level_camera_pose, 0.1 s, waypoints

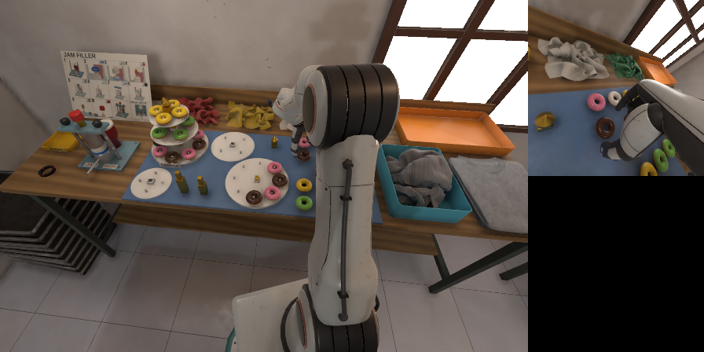R 170 655 706, 0 100 -1, 81 1 59, 56, tips 21 13 176, 22 120 178, 9 62 105, -14 57 94, -30 56 84. Base. Camera 726, 0 76 65, 100 0 0
R543664426500600499581501559056t500500500i500500500m500500500r500500500l500500500 B500500500

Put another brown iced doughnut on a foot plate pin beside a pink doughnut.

R543665426499600499582501558053t501504500i500497500r500500499l500500499 B500501500
